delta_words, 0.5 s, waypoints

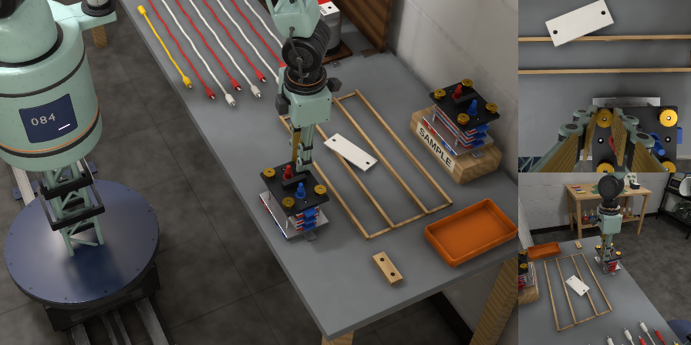R 88 1301 1180, 0 100 0, 30 0 -96, 24. Base. Camera 1428, -1 75 66, 100 1 0

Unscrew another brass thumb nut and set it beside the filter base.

R near 1 ccw 19 close 9 B500500500
